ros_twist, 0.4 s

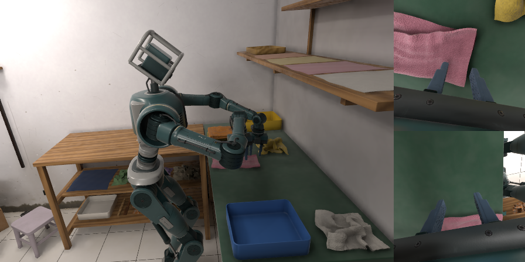R 406 -97 147, -1 0 -100, -100 4 1, 53. L 543 92 64, -9 1 -100, 97 -21 -9, 41. Base. Camera 155 -1166 723, 4 93 -36, 99 -8 -7

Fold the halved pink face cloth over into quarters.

right_twist: {linear: {x: 0.011, y: -0.031, z: 0.001}, angular: {x: 0.00, y: 0.01, z: -0.18}}
right_gripper: {position: 0.056}
left_twist: {linear: {x: 0.000, y: 0.000, z: -0.040}, angular: {x: 0.03, y: 0.01, z: 0.19}}
left_gripper: {position: 0.041}
cmd_vel: {linear: {x: 0.000, y: 0.000}, angular: {z: 0.000}}
